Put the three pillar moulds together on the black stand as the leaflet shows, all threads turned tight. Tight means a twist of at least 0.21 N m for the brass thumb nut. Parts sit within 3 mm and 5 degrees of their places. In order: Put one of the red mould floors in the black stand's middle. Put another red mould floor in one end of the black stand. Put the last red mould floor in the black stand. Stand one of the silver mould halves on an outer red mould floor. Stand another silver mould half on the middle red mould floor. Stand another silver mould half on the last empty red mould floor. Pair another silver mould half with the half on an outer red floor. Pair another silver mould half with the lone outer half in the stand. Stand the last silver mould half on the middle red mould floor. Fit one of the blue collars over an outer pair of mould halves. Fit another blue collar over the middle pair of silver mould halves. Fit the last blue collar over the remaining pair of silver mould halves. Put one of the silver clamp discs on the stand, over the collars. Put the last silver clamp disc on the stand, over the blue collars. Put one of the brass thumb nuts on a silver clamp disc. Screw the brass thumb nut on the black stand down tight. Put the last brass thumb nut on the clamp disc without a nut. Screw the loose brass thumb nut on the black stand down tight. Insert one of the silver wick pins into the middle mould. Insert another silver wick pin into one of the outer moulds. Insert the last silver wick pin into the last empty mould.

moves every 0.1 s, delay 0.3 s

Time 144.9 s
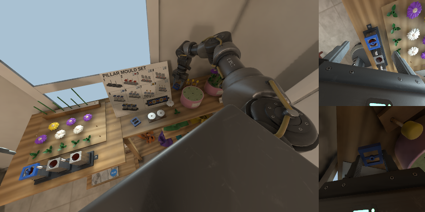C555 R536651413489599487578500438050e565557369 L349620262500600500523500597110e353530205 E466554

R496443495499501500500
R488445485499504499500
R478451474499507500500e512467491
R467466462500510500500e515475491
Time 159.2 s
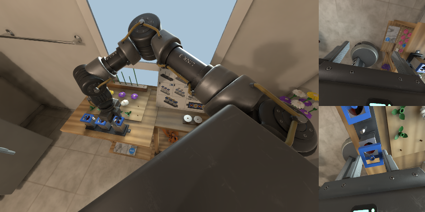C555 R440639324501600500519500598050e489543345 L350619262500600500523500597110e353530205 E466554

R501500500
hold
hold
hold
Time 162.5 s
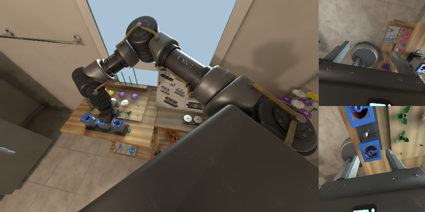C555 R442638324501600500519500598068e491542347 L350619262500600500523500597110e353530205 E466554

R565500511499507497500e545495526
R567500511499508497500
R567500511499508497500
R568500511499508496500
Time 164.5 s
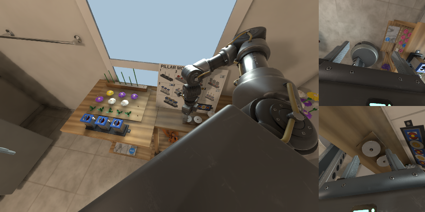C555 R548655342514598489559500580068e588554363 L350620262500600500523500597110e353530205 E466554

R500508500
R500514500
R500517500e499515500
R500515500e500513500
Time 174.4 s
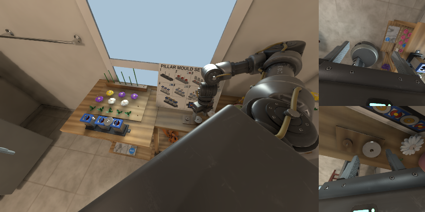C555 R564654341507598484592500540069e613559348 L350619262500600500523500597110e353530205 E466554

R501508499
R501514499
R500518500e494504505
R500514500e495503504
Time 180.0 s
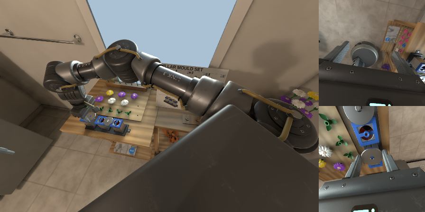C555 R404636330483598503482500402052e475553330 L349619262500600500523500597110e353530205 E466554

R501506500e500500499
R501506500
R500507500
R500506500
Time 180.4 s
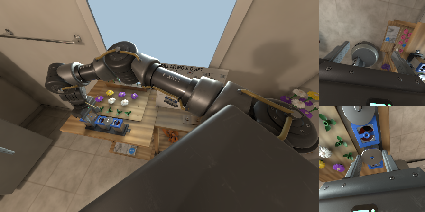C555 R404638330483598503482500402052e474553330 L350619262500600500523500597110e353530205 E466554

R500505500
R500505500
R500504500
R500503500
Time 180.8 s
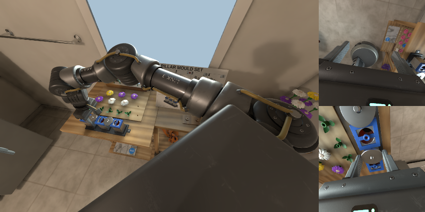C555 R404641330483598503482500402052e474556330 L350619262500600500523500597110e353530205 E466554

hold
hold
R500501500500500500512
hold
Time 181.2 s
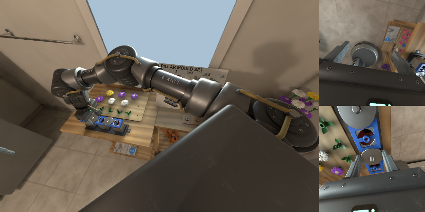C555 R404643330483598503482500402051e474557330 L349619262500600500523500597110e353530205 E466554

hold
R500500500
hold
hold
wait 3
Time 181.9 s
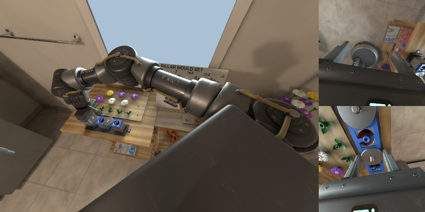C555 R404643330483598503482500402063e474557330 L350619262500600500523500597110e353530205 E466554

hold
R502492501
R505481502
R517469506500500499500
R530464511499500498500
R545471518499500498500e536474537
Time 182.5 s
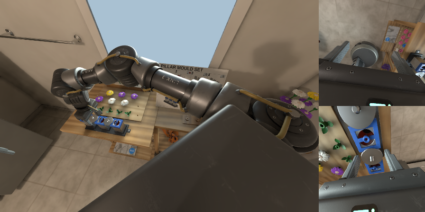C555 R404642330483598503482500402063e475556330 L350619262500600500523500597110e353530205 E466554

R557485522499500497500e544474539
R564495524499500496500e549484539
R566499524499500496500e551492536
R564501523499500496500e552495532
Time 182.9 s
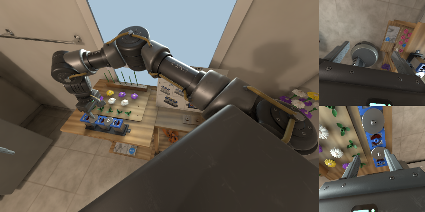C555 R419628336485599503482500402063e490543346 L350619262500600500523500597110e353530205 E466554

R564501523499500496500e552489526
R564500523499500496500e553484521
R565500523499500496500e554489518
R565500524499500496500e556495516
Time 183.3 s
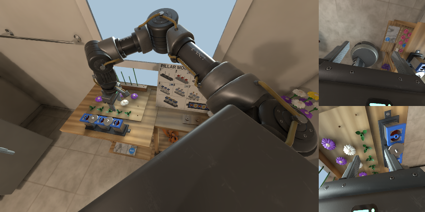C555 R446627346490599502482500402063e512539360 L350619262500600500523500597110e353530205 E466554

R565501524499500496500e556498512
R563501523499500496500e555498508
R560500522499500496500e553499505
R549499518e542499501
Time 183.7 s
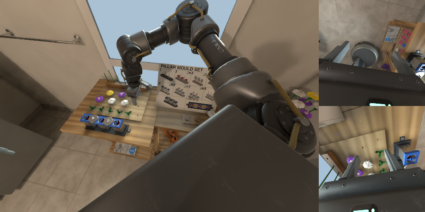C555 R474627356495600501482500402063e536536367 L349619262500600500523500597110e353530205 E466554

R536500513500500498500
R521501507
R508500504500500499500
hold
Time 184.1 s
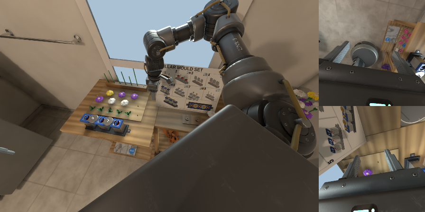C555 R497627365498600500482500402063e556535368 L349619262500600500523500597110e353530205 E466554

hold
hold
hold
B500500499
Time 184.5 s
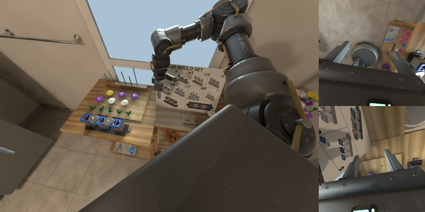C555 R501627367500600500483500402063e558535368 L350619262500600500523500597110e353530205 E466554

B500500491
B500500477
R501500500 L501500501 B500500461
R503500501 L502499503 B500500447
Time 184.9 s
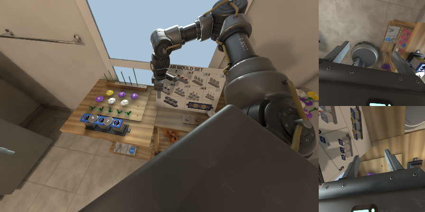C555 R501627367500600500483500402063e558535368 L349619262500600500523500597110e353530206 E466554

B500500437
B500500433
R501500500500501500500 B500500433
L500500499 B500500435
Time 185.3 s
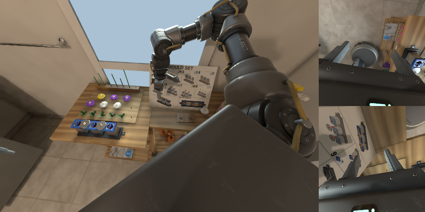C555 R502627367500600500482500402063e562535367 L350619263500600500523500597110e353530209 E466554

R500500499500500500500 B500500442
R500500499 B500500453
L500500499 B500500467
R498499499 L499500498 B500500483
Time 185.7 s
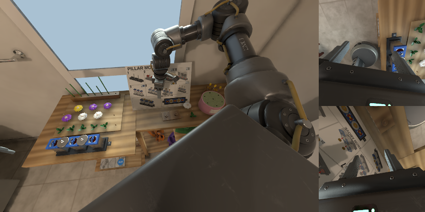C555 R502627367500600500482500402063e561535367 L350619263500600500523500597110e353530209 E466554

hold
R497499498 L498501497
hold
hold
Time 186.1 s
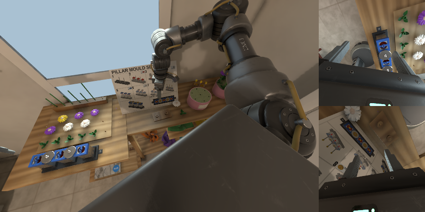C555 R501627367499600500482500402063e557535368 L349619263499600500523500597110e352530205 E466554

hold
R507492505500503500481
R514483510500506500500
R526481519500511500500e526483493
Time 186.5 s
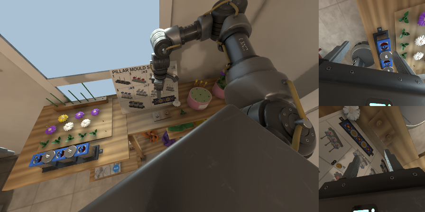C555 R501627367500600500482500402063e558535368 L350619262500600500523500597110e353530205 E466554

R538485529500516500500e534485491
R547492536500520500500e540496491
R553498539500522500500
R554500541500523500500
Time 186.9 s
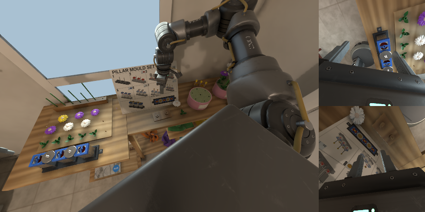C555 R510621373500600500470500405044e569530366 L350619262500600500523500597110e353530205 E466554

R553501540500522499500 L500500500
R553503540500522499500e523507493
R553508540501523499500e517508495
R552518541501523499500e511517499
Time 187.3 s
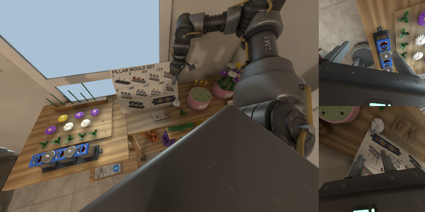C555 R531620390499600500440499420044e584534362 L349619262500600500523500597110e353530205 E466554

R553531542500523500500e503522503
R553543541500523500500
R551549540501521499500
R540547532501517499500
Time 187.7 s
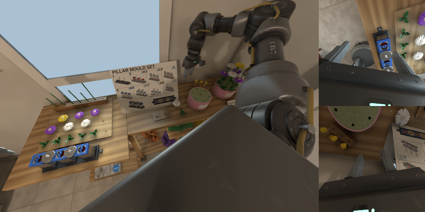C555 R554625408499600499417499444044e589540362 L349619262500600500523500597110e353530205 E466554

R529541523501513499500e476540509
R517530513501508499500
R507520505
R501510502
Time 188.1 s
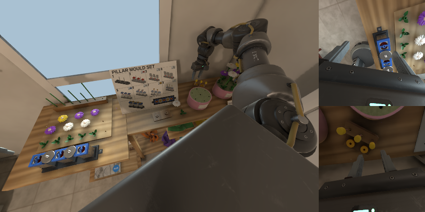C555 R574645423499600499404499471044e580555366 L349619262500600500523500597110e353530204 E466554

hold
hold
hold
hold
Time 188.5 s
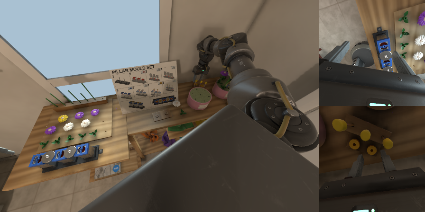C555 R577652425500600499403500475044e577561367 L349619262500600500523500597110e353530205 E466554

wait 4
R500505500
R500511500
R500519500
R501523500
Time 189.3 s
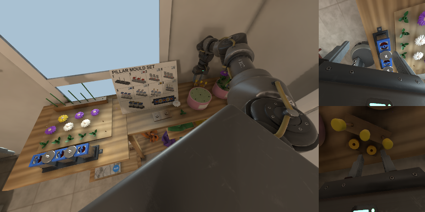C555 R577652425500600500403500475044e577561367 L349619262500600500523500597110e353530205 E466554

R500520500
R500512500
R500506500
hold
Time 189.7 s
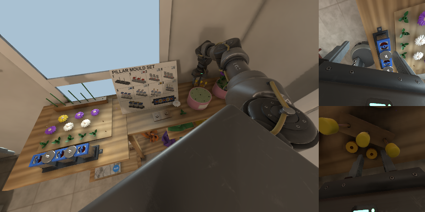C555 R577660425500600499403500475044e574566367 L349619262500600500523500597110e353530205 E466554

R500501500
R500500500500500500470
R500500500
hold
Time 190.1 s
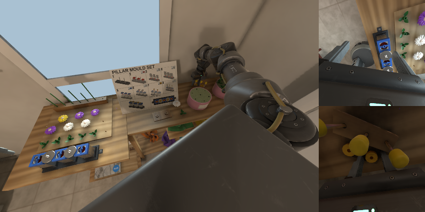C555 R577663425500600500403500475044e573569367 L349619262500600500523500597110e353530205 E466554

hold
hold
hold
hold
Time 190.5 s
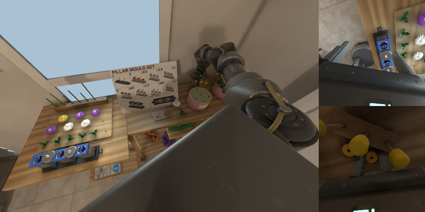C555 R577663425500600500403500475029e573569367 L349619262500600500523500597110e353530205 E466554

hold
R500490500
R500478500
R500462499
R500450498
R494443494500495500500
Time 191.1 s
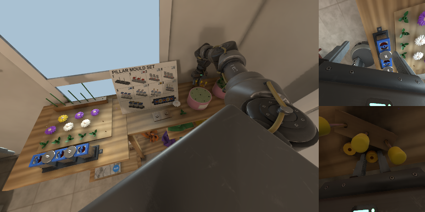C555 R577659425500600500403500475028e575566367 L349619262500600500523500597110e353530205 E466554

R485442487500487500500e523457491
R472444476500474500500
R460451467499463500500
R451465461499456500500
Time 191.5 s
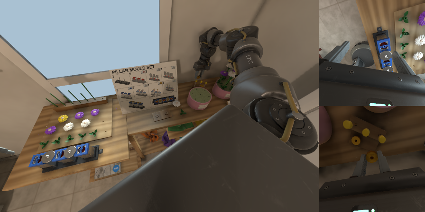C555 R575639424500600500405500470028e581554366 L349619262500600500523500597110e353530205 E466554

R447481458499452500500
R445492458499451500500e496487499
R445498459499451500500e485488504
R443501459499450500500e478490507
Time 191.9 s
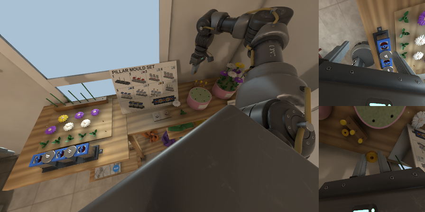C555 R555620407500600501443501418028e591539361 L349619262500600500523500597110e353530205 E466554

R443501460499451500500e472491509
R442501462499451500500e465490510
R441501464499450500500e458490510
R440501466499450501500e452490508
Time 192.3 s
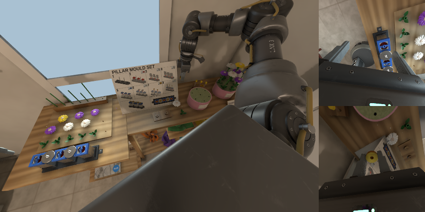C555 R534619392501600501504501400028e586535362 L349619262500600500523500597110e353530205 E466554

R440501468499451500500
R439500470499451500500
R439500471499451500500
R439500473500451501500
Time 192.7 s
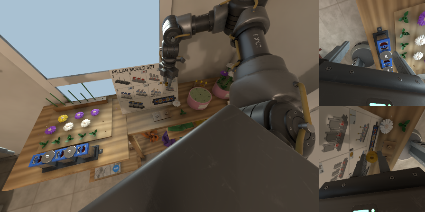C555 R509619377500600501571500429028e568530366 L349619262500600500523500597110e353530205 E466554

R438500476500452501500e439493491
R437500478500451500500e435492485
R437500479500451500500e437495481
R436500480500451501500e440496476
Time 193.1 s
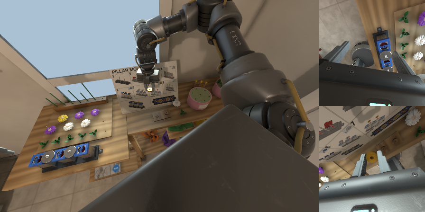C555 R479620363500600500600500505028e535527364 L349619262500600500523500597110e353530205 E466554

R436499482500451501500e441496471
R436499483500451501500e440498465
R439501484500454501500
R448507487500461501500
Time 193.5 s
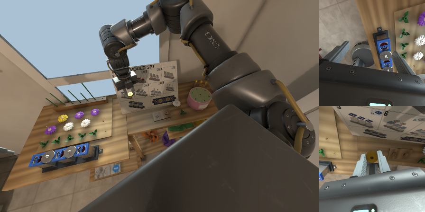C555 R451620354500600500570500571028e508524354 L350619262500600500523500597110e353530205 E466554

R459514490501469501500
R476517495501481501500e477520486
R491515499500492500500e491518497
R499509501
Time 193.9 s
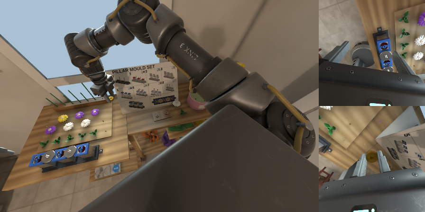C555 R430622349500600500523500597028e490526342 L350619262500600500523500597110e353530205 E466554

hold
hold
hold
hold
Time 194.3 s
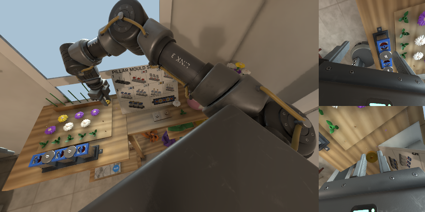C555 R425627348500600500511500599028e483533337 L349619262500600500523500597110e353530204 E466554

B500500507
R501500501 B500500519
R500500499 L500500499 B500500533
L499500497 B500500545
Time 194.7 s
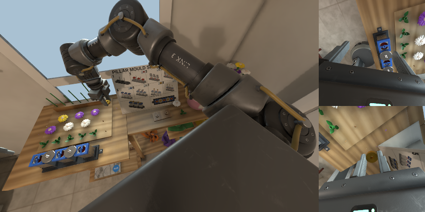C555 R425627348500600500511500599028e484533337 L350619262500600500523500597110e353530205 E466554

R498499497501499500500 B500500556
L499500497 B500500564
R500499499 B500500570
B500500573
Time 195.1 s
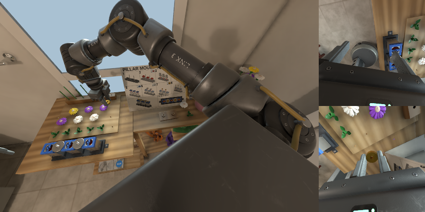C555 R425627348500600500510500599028e483533337 L349619262500600500523500597110e353530204 E466554

R500499499 B500500574
B500500572
B500500569
B500500562
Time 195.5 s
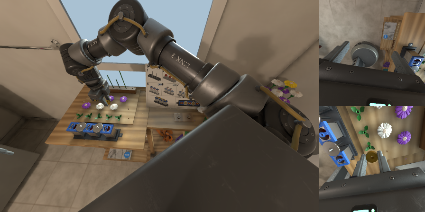C555 R425627347500600500510500599028e483533337 L349619262500600500523500597110e353530204 E466554

B500500552
R502500502 B500500542
L502499502 B500500530
R502500502 B500500517
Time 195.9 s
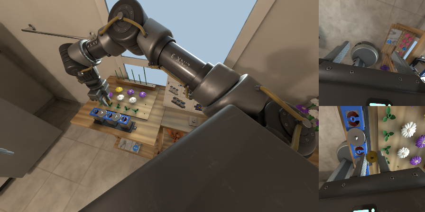C555 R425627348500600501510499599028e483533337 L349619262500600500523500597110e353530204 E466554

R502500501 L501500503
hold
L501499501
hold
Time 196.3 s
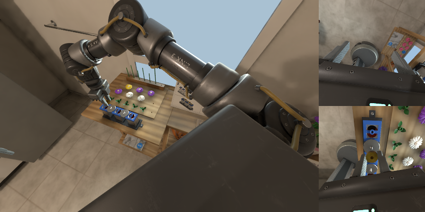C555 R425627348500600501510499599028e484533338 L350619262500600500523500597110e353530205 E466554

hold
hold
hold
R501500501
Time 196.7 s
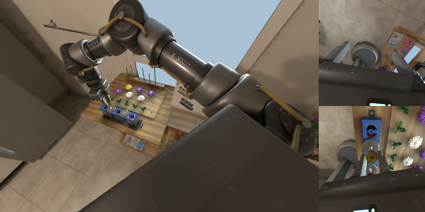C555 R425627348500600501510499599028e484533337 L349619262500600500523500597110e353530205 E466554

hold
hold
R499507498
R499514497e498516503
